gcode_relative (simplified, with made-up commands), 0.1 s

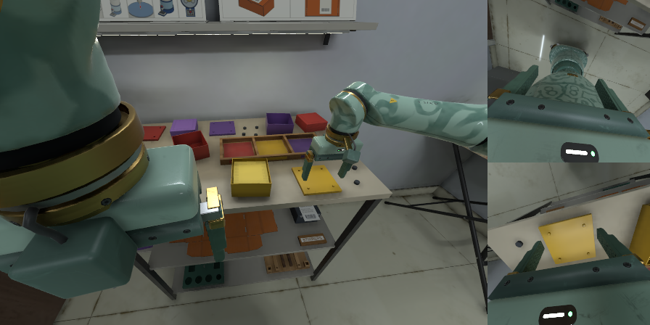R 499 -327 61, 0 0 -100, 13 99 0, 102. L 281 50 228, 0 0 -100, 0 -100 0, 110. Base. Head -13 40. Camera 195 -19 416, 74 -17 -65, -22 -98 0

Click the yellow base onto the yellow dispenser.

T1 G91 G1 X-0.3 Y-0.4 Z-1.2
